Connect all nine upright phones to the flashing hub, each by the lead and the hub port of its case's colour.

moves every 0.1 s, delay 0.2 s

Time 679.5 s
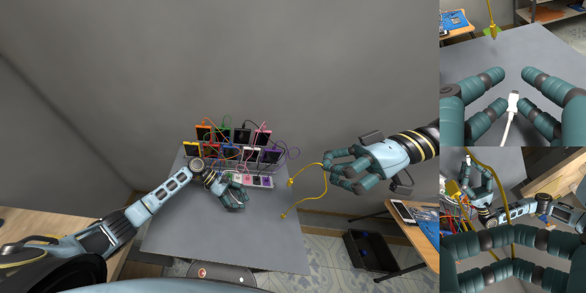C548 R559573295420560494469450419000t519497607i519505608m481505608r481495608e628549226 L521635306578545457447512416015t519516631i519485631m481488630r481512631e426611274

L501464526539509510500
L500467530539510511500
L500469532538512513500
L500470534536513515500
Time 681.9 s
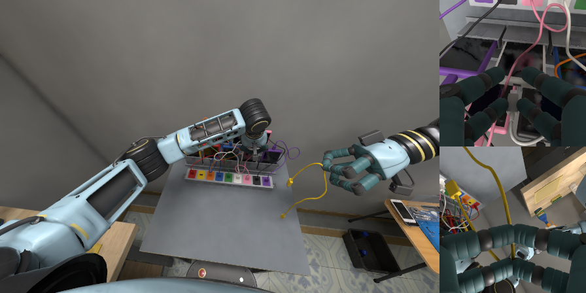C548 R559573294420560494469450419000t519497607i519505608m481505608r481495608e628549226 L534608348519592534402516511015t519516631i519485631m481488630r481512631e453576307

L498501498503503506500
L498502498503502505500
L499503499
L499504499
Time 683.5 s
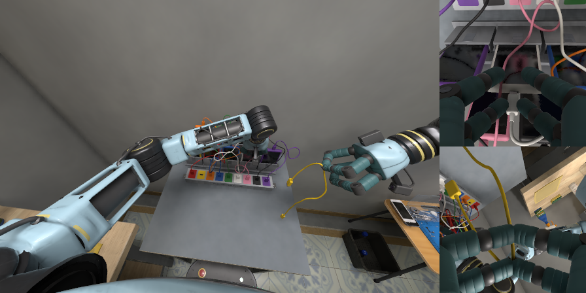C548 R559573295420560494469450419000t519497607i519505608m481505608r481495608e628549226 L534611348512592538401506516015t519516631i519485631m481488630r481512631e455575307

L498496501491497502500
L498497500493498501500
hold
L498500499498499500500
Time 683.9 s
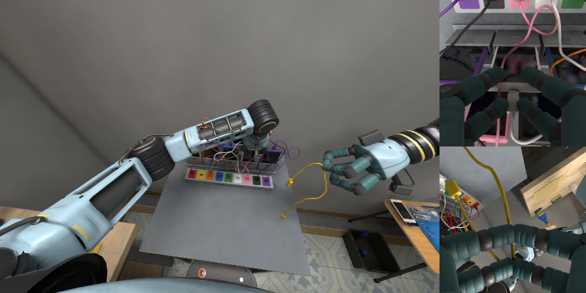C548 R559573294420560494469450419000t519497607i519505608m481505608r481495608e628549226 L534610348509595530401505513015t519516631i519485631m481488630r481512631e458573307

L499502499
L499503499
L499504499
L499504500
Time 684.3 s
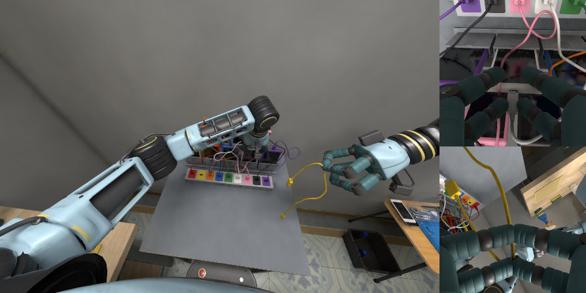C548 R559573294420560494469450419000t519497607i519505608m481505608r481495608e628549226 L534610348509596527401505512015t519516631i519485631m481488630r481512631e459573307

L498504500
hold
hold
hold
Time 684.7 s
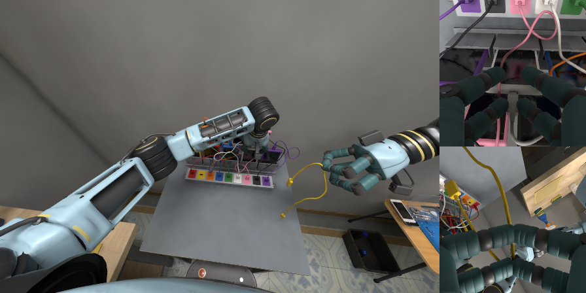C548 R559573295420560494469450419000t519497607i519505608m481505608r481495608e628549226 L534611348509596528401505512015t519516631i519485631m481488630r481512631e459573307

L500503499500498501500
L501503499502495503500
L500503499502496504500
L499503499501502503500
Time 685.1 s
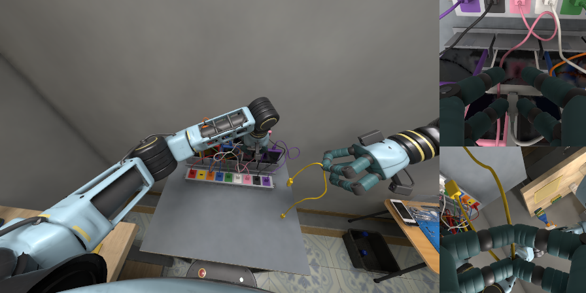C548 R559573295420560494469450419000t519497607i519505608m481505608r481495608e628549226 L534611348507596529401504510015t519516631i519485631m481488630r481512631e460573307

L497503500500507501500
L496503500500511500500
L497504500
L499506500500501500500
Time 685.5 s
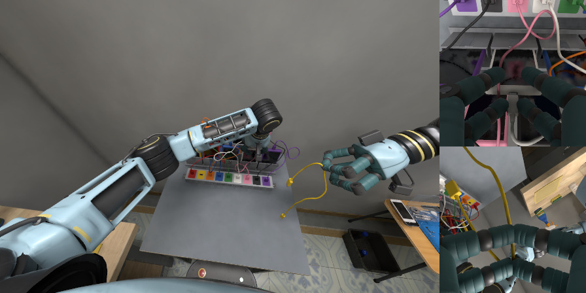C548 R559573295420560494469450419000t519497607i519505608m481505608r481495608e628550226 L534611348506595530401502515015t519516631i519485631m481488630r481512631e459573307

L500507500499496500500
L500508500499495500500
hold
hold
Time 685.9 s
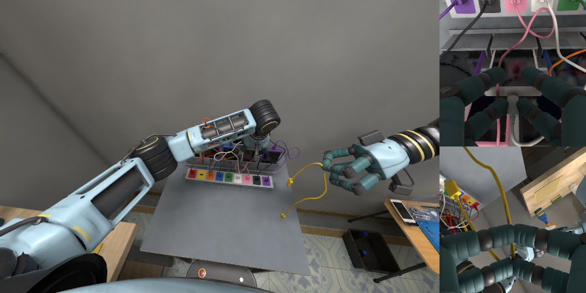C548 R559573295420560494469451419000t519497607i519505608m481505608r481495608e628550227 L534612348506595530401502514015t519516631i519485631m481488630r481512630e459573307

L499505500
hold
hold
hold
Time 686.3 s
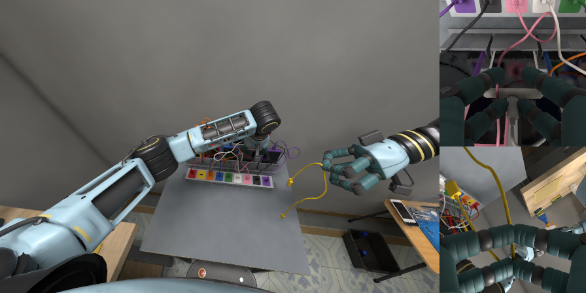C548 R559573295420560494469451419000t519497607i519505608m481505608r481495608e628550227 L534613348506595530401502513015t519516631i519485631m481488630r481512630e459574307

L499502500t500503500i500497500m500492501r500508501
L499500500500500500500m500491501r500509501
L500498500m500490501r500510501
L499496499m500492501r500505500
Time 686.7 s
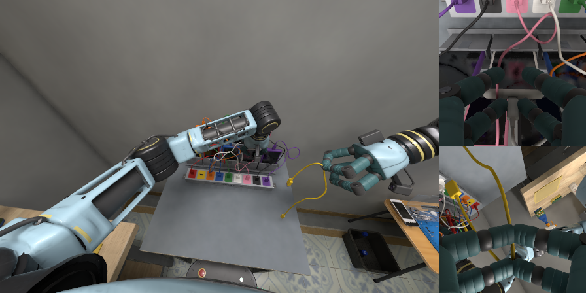C548 R559573295420560494469450419000t519497607i519505608m481505608r481495608e628550226 L534613348506595530401502513018t519518631i519483631m481485630r481516631e459574306

L499493498m500494501r500501500
L498490499500499501500r500498500
L499488501m500501500
L499487501500498502500m500504500
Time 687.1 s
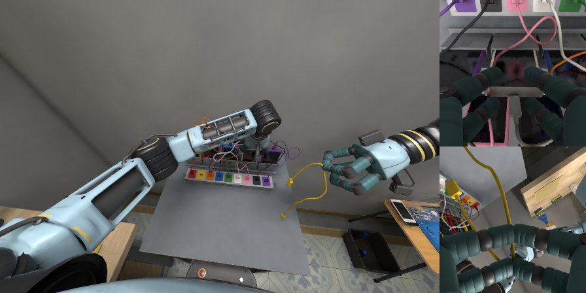C548 R559573294420560494468451419000t519497607i519505608m481505608r481495608e628549226 L534611348506595530401502513021t519519631i519482631m481477631r481520631e459573306

L499491501
hold
hold
hold
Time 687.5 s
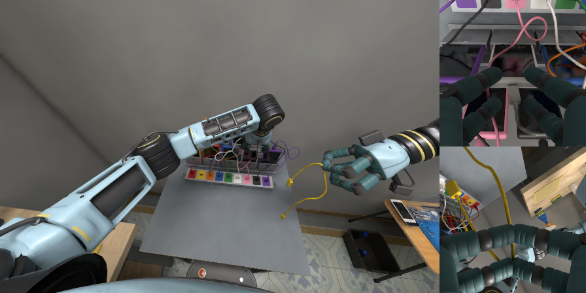C548 R559573294420560494469450419000t519497607i519505608m481505608r481495608e628549226 L534608349503595530401500511021t519519631i519482631m481481631r481519631e461571307

hold
hold
L497499498
L495499498501501500500
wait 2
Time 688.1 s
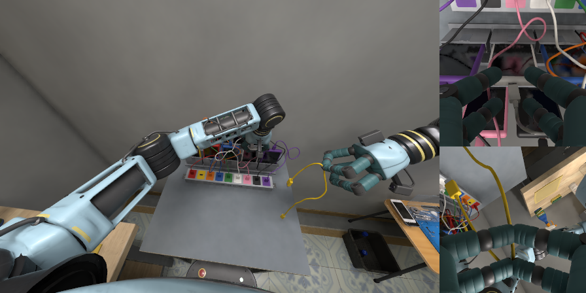C548 R559573294420560494469450419000t519497607i519505608m481505608r481495608e628549226 L534608349503595530401500511021t519519631i519482631m481481631r481519631e460571307

L498499499
hold
hold
hold
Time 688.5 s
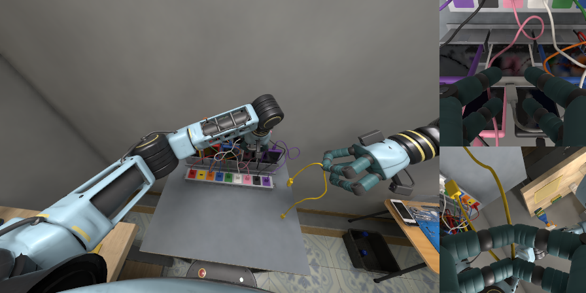C548 R559573294420560494469450419000t519497607i519505608m481505608r481495608e628549226 L533608348504595531401500512021t519519631i519482631m481481631r481519631e460571307

hold
L498499499
hold
L498499499
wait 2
Lt500497500i500503500m500517495r500483495
Lm500520493r500480493
Lm500518493
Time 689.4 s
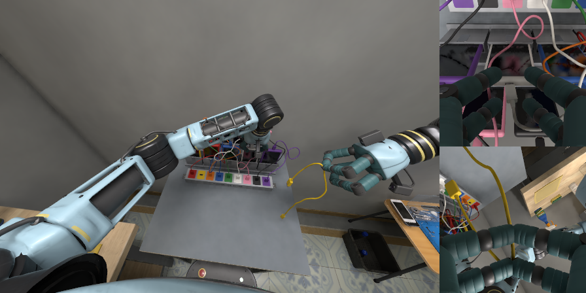C548 R559573294420560494469450419000t519497607i519505608m481505608r481495608e628549226 L533608348504595531401500512020t519518631i519482631m481484631r481516631e460571307

Lm500517491r500484492
Lm500521488r500479488
hold
hold
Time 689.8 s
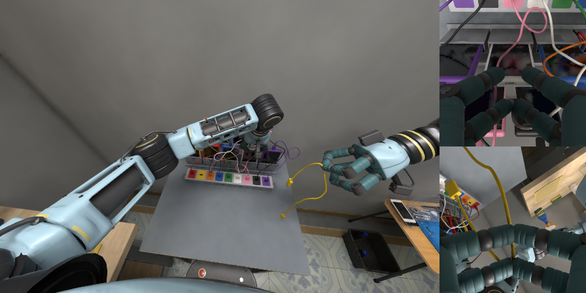C548 R559573294420560494469450419000t519497607i519505608m481505608r481495608e628549226 L533608348504595531401500512015t519516631i519485631m481492628r481508629e459571307

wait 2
L499500500
L501501500500499500500
L501503501
L500505500
L499506500
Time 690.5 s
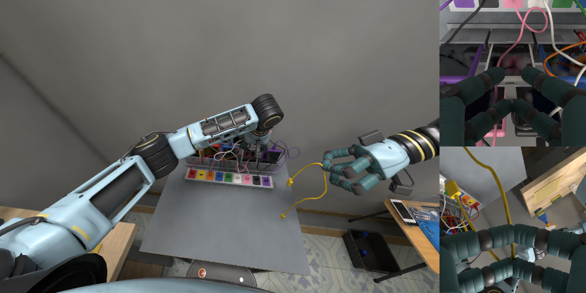C548 R559573294420560494469450419000t519497607i519505608m481505608r481495608e628549226 L533608349504595531401500512015t519516631i519485631m481492628r481507629e460571307

L499508500
L499509501
L498510501
L498509500
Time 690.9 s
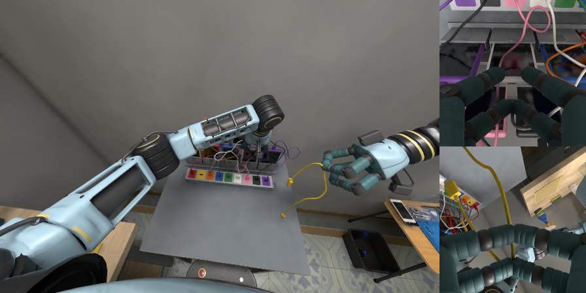C548 R559573295420560494469451419000t519497607i519505608m481505608r481495608e628550227 L534609349504595532401500511015t519516631i519485631m481493628r481506628e461571307

Lr500482490
Lr500481489
hold
hold
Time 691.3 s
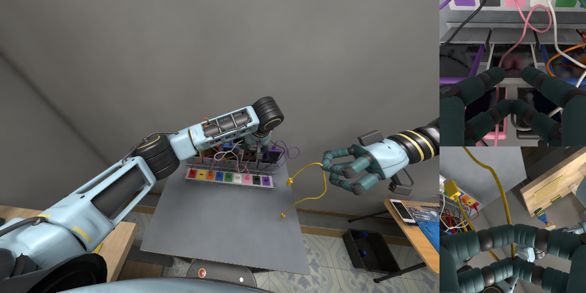C548 R559573295420560494469451419000t519497607i519505608m481505608r481495608e628550227 L534609350504595532401500511015t519516631i519485631m481493628r481506628e461572308

L498504500499500500500t500503500i500497500m500486504r500515504
L498500500m500484504r500517504
L498499500500500500500m500482505r500520505
L499498499m500486503
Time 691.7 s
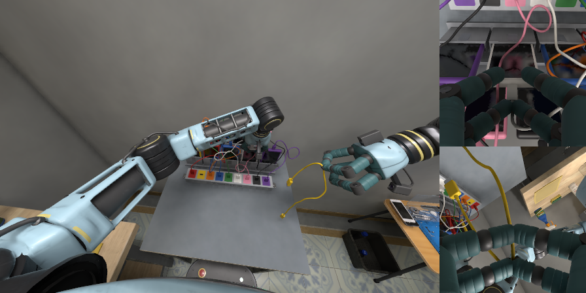C548 R559573295420560494469451419000t519497607i519505608m481505608r481495608e628550227 L534609350504594533401500512017t519517631i519484631m481491628r481508628e460572307

Lm500498500r500502500
R498500497 L499496495m500503499r500496499
R494505497496501498500 L497493485m500505499
R488511497491502496500 L495489473500501498500m500504499
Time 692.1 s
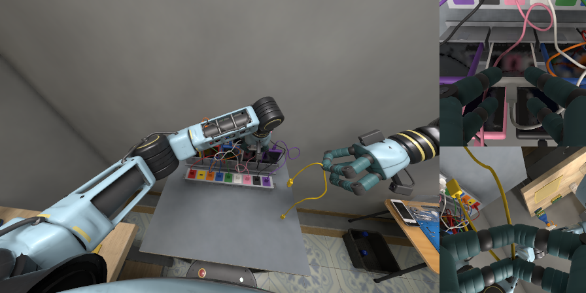C548 R559573294420560494468450419000t519497607i519505608m481505608r481495608e628549226 L534609349504594533401500511021t519519631i519482631m481477632r481523632e460572306

R479520495485504493500 L490484463499506489500
R472527494481504492500 L482481459498512480500e446521501
R468532494479505491500 L463486465498516473500m500501500
R466533494479505491500 L443495473499516472500
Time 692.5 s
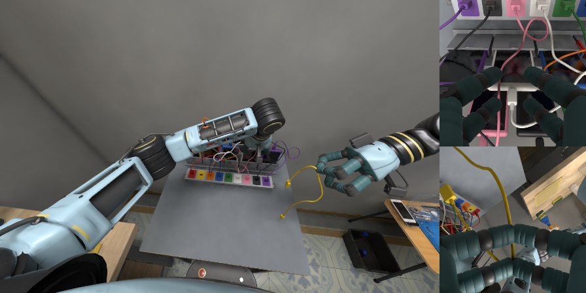C548 R555578293423563489464443426000t519497607i519505608m481505608r481495608e627558232 L532605340511594532401506515021t519519631i519482631m481481631r481519631e451576307

R466534495480505490500 L429504481499515474500
R467534496481504491500 L424509485500513477500
R468535496482504491500 L424511488500512480500
R469534496483505492500 L424512490501511481500
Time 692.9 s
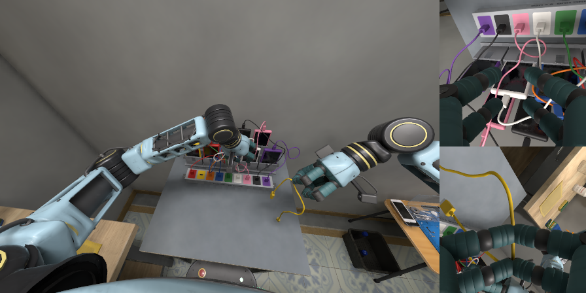C548 R545589292429566477454431444000t519497607i519505608m481505608r481495608e624571243 L516603332545585526412536531021t519519631i519482631m481482631r481519631e418586298

R470532497484511490500 L424512491501511482500
R471529497486517488500 L424512492501510483500
R472526497488523486500 L424512494501509483500
R474524497489527485500 L424512495502509483500
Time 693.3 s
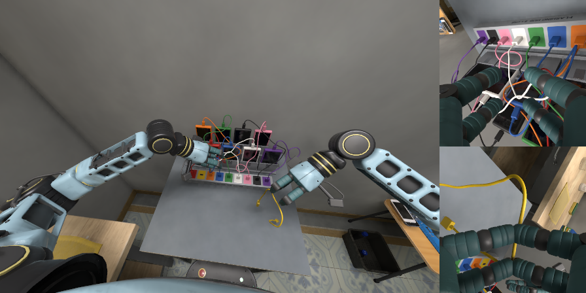C548 R535601291433568469443427463000t519497607i519505608m481505608r481495608e619579250 L491607328565573519427554542021t519519631i519482631m481482631r481519631e389580275

R475524498489529484500 L424511496502508483500
R476524499489530484500 L424511498502508483500
R476524500490530484500 L425510500503507482500
R475524500490530484500 L425509501504508480500
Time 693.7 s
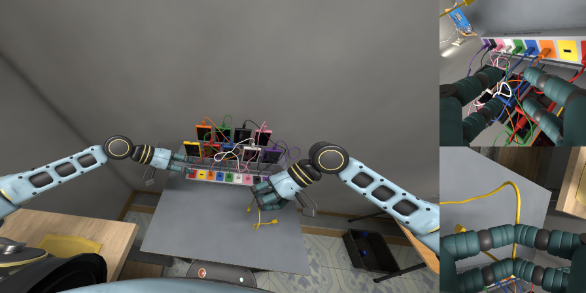C548 R526610291438576479424436493000t519497607i519505608m481505608r481495608e616582254 L466611326580559512444566550021t519519631i519482631m481482631r481519631e376560260

R475524500490530484500 L425508501504509477500
R474524500490530484500 L427508502504510476500
R474524500490530484500 L443511505504508479500e511565500
R475525501490530484500 L463513508502506484500e517569504
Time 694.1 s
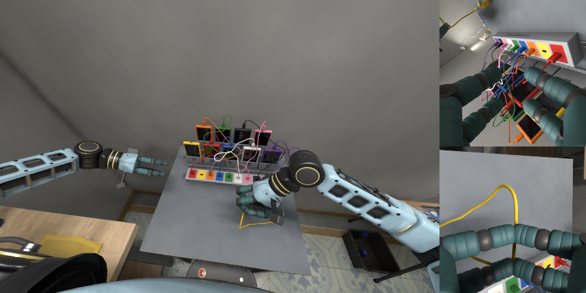C548 R517618291448585489417452528000t519497607i519505608m481505608r481495608e610587260 L442614327592538505466575556021t519519631i519482631m481482631r481519631e376558258

R476525501490530484500 L483512506501504490500
R476526501490530485500 L495507503
R474528502491529486500e460515521
R471530502493528489500
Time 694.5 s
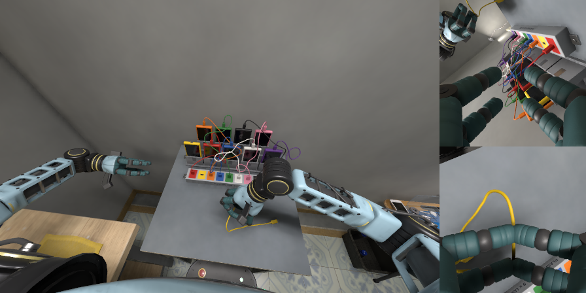C548 R509627292462592494425473560000t519497607i519505608m481505608r481495608e598593268 L429618329598521499484578561021t519519631i519482631m481482631r481519631e381576259

R469531502494527490500
R469533502495526492500
R469533502495526492500
R469534502496526493500
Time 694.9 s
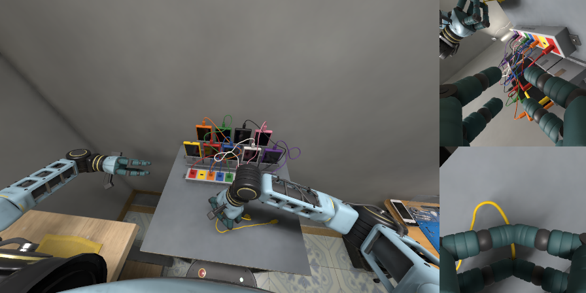C548 R499637293473596495446489583000t519497607i519505608m481505608r481495608e584598273 L429618329598520499484578561021t519519631i519482631m481482631r481519631e381577259

R468534502496524493500
R469532502497521494500
R475526500498514496500
R483518500
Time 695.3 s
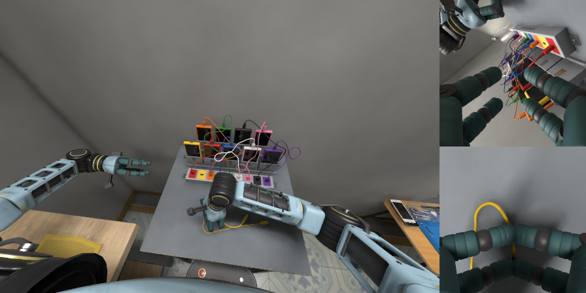C548 R489649294481598496471498596000t519497607i519505608m481505608r481495608e570603273 L429618329598520499484578561021t519519631i519482631m481482631r481519631e381577259

R491510499
R497505499
hold
hold
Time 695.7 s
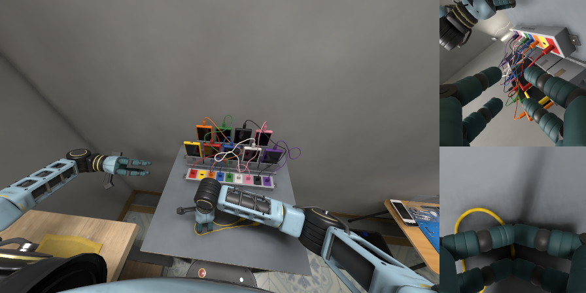C548 R483655295484599497480500598000t519497607i519505608m481505608r481495608e565604272 L430618329598520499484578561021t519519631i519482631m481482631r481519631e381577259

hold
hold
hold
L502499498
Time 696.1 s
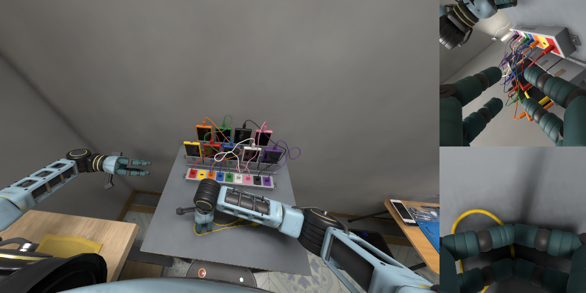C548 R483656295483599497480500598000t519497607i519505608m481505608r481495608e565605272 L429618329598520499484578561021t519519631i519482631m481482631r481519631e381577259

R502499499 L503499498
hold
hold
hold
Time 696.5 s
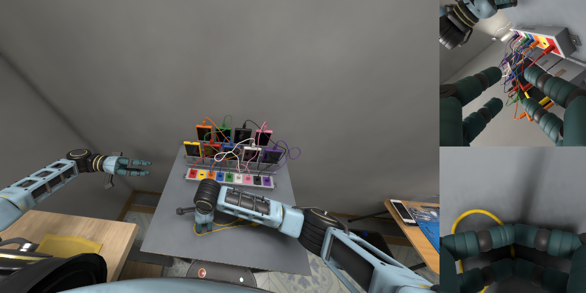C548 R483655295483599497480500598000t519497607i519505608m481505608r481495608e565605272 L430618329598520499485578561021t519519631i519482631m481482631r481519631e381577259

hold
hold
hold
hold
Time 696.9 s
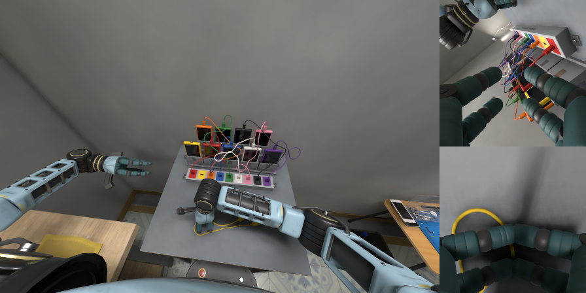C548 R483655295483599497480500598000t519497607i519505608m481505608r481495608e565605272 L430618329598520499484578561021t519519631i519482631m481482631r481519631e381577259

hold
hold
hold
hold
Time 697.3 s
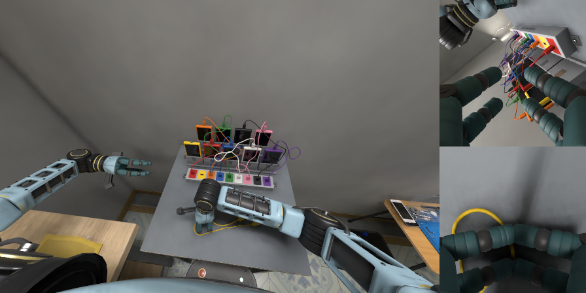C548 R483655295483599497480500598000t519497607i519505608m481505608r481495608e565605272 L430618329598520499484578561021t519519631i519482631m481482631r481519631e381577259

hold
hold
hold
hold
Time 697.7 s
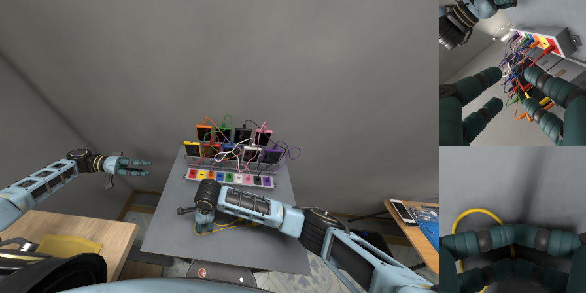C548 R483655295483599497480500598000t519497607i519505608m481505608r481495608e565605272 L430618329598520499484578561021t519519631i519482631m481482631r481519631e381577259

hold
hold
hold
hold
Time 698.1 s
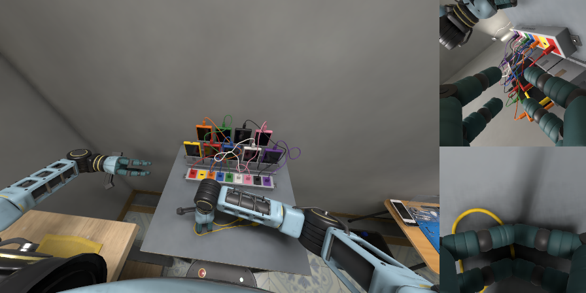C548 R483655295483599497480500598000t519497607i519505608m481505608r481495608e565605272 L430618329598520499484578561021t519519631i519482631m481482631r481519631e381577259

hold
hold
hold
hold
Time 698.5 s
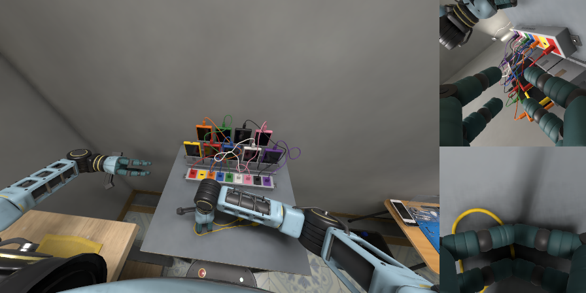C548 R483655295483599497480500598000t519497607i519505608m481505608r481495608e565605272 L430618329598520499484578561021t519519631i519482631m481482631r481519631e381577259

hold
hold
hold
hold
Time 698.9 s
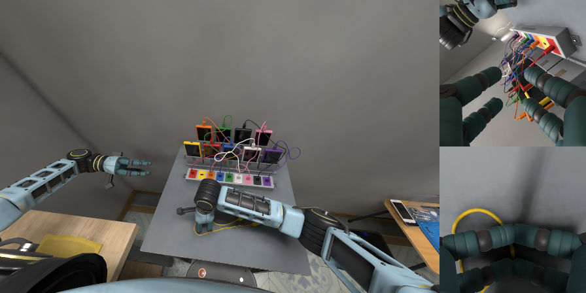C548 R483655295483599497480500598000t519497607i519505608m481505608r481495608e565605272 L430618329598520499484578561021t519519631i519482631m481482631r481519631e381577259

hold
hold
hold
hold
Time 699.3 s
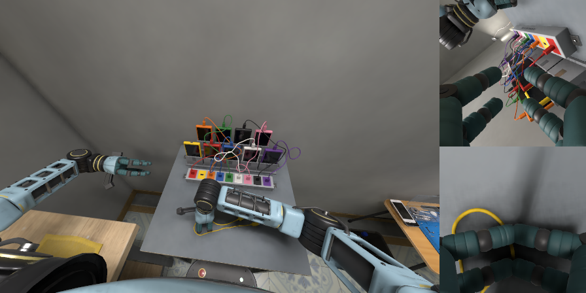C548 R483655295483599497480500598000t519497607i519505608m481505608r481495608e565605272 L430618329598520499484578561021t519519631i519482631m481482631r481519631e381577259

hold
hold
hold
hold
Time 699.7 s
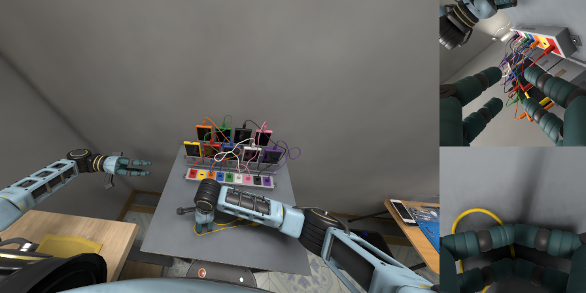C548 R483655295483599497480500598000t519497607i519505608m481505608r481495608e565605272 L430618329598520499484578561021t519519631i519482631m481482631r481519631e381577259

hold
hold
hold
hold
